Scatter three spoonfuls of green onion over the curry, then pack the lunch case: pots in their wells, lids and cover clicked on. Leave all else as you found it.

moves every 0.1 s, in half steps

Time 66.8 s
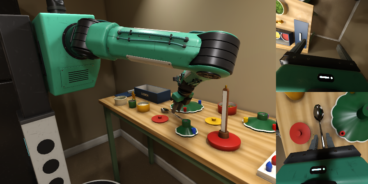C516 R540596465475588540585500553028e542514357 L423521617500600500438500578110e334481591

R498536498
R498514500e504502509
R498506498
R498506498500500500472
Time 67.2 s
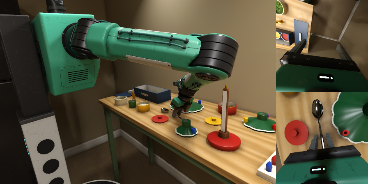C516 R540600465475588540585500553028e542515358 L423521617501600500438501578110e334480591

hold
hold
R505506503
hold
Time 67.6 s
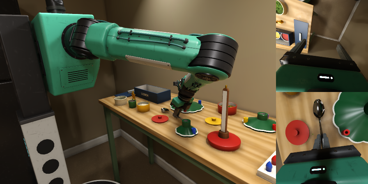C516 R539600465474588540585501553009e542515358 L423522617501600500438501578110e334480591

hold
hold
R498488502
R492470507498498498500
